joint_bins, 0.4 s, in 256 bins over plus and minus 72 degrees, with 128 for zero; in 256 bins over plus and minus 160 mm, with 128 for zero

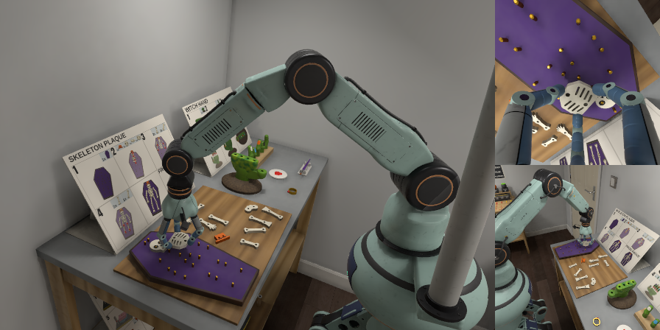R joints -19 44 85 -4 44 12, 524 188 72, 0 -1 -100, 99 17 -1, 52, tips 0 -31 146, 29 18 146, -33 19 147. Torso joints 278. Base. Camera 152 803 695, 28 -84 -47, -92 -37 11

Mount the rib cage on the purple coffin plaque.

125 131 123 129 130 139 67 128 128 128 128 128 128 128 128 128 128 128 128 128
